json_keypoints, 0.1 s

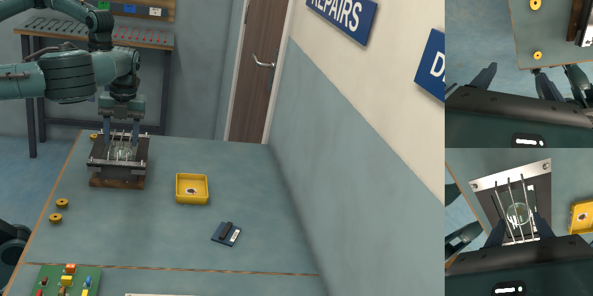R 461 -36 96, -1 0 -100, 98 -20 -1, 58. L 420 212 128, 0 -1 -100, -54 -84 1, 88. Base. Camera 358 -1065 623, 31 84 -45, 95 -28 13
{"right": {"points": [462.0, -35.4, 216.3, 422.7, -27.8, 96.7, 498.9, -43.3, 95.9]}, "left": {"points": [419.3, 213.7, 248.1, 390.7, 167.1, 128.5, 448.7, 257.7, 127.7]}, "base": [0.0, 0.0, 0.000]}

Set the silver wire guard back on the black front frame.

{"right": {"points": [461.9, -35.5, 216.3, 419.0, -27.0, 96.7, 502.3, -44.0, 95.8]}, "left": {"points": [419.1, 213.9, 248.1, 390.4, 167.2, 128.5, 448.5, 257.9, 127.7]}, "base": [0.1, 0.1, 0.000]}
